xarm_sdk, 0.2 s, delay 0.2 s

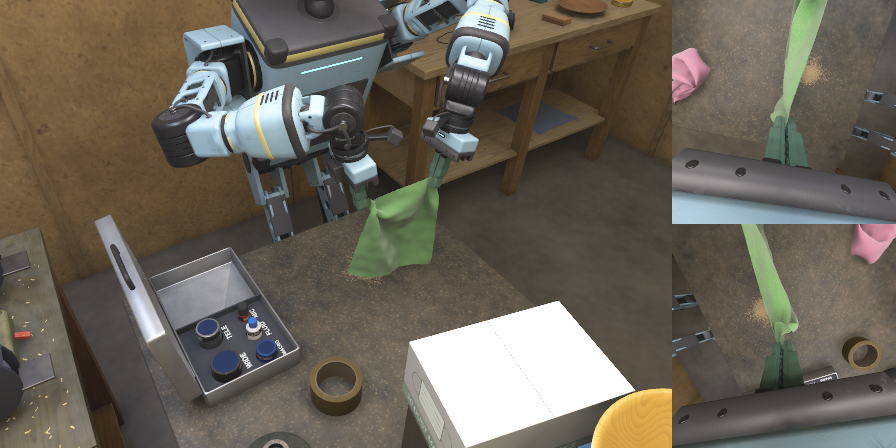R 533 -159 272, 2 17 -98, 99 -11 0, 2. L 540 26 258, 2 -25 -97, -100 -1 -1, 2. Base. Camera 1238 -627 930, -66 39 -65, 51 86 0
right.set_servo_cartesian([533.1, -158.7, 271.9, 179.8, -10.0, 83.6])
right.set_gripper_position(15)
left.set_servo_cartesian([539.7, 25.7, 258.3, -179.2, -14.3, -89.4])
left.set_gripper_position(14)
base.move(0.0, 0.0, 0.0)

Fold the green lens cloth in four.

right.set_servo_cartesian([531.6, -165.8, 268.1, 180.3, -9.9, 90.2])
right.set_gripper_position(22)
left.set_servo_cartesian([534.4, 20.0, 268.9, -179.7, -10.5, -90.0])
left.set_gripper_position(22)
base.move(0.0, 0.1, 0.0)
